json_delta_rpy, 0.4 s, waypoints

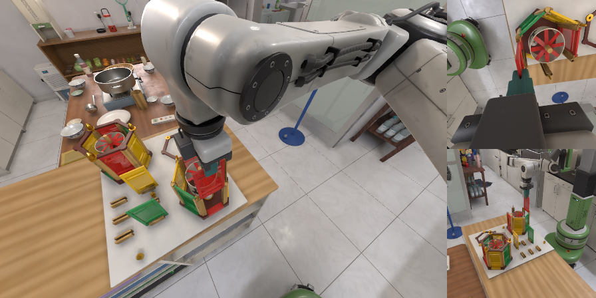R 671 102 1131, 0 0 -100, 100 2 0, 4. Base. Camera 508 158 1408, 54 -31 -78, -49 -87 0

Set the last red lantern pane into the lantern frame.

{"arm": {"position": {"x": -0.3, "y": 0.5, "z": -71.4}, "rotation": {"roll": 0.0, "pitch": -0.1, "yaw": 0.0}, "grip": 0.00}, "base": {"forward": -0.2, "left": 0.1, "turn_left": 0.0}}
